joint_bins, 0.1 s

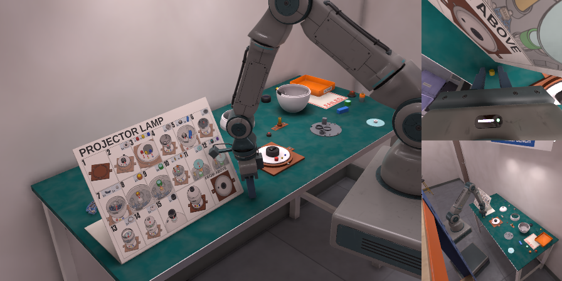R joints -1 49 6 116 -21 23 -12, 477 29 15, -10 -8 -99, 60 -80 0, 28. Torso joints 589. Base. Camera -90 977 790, 52 -70 -48, -82 -57 -5

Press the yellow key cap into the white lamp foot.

128 128 128 128 128 128 128 65 128 128 128 128
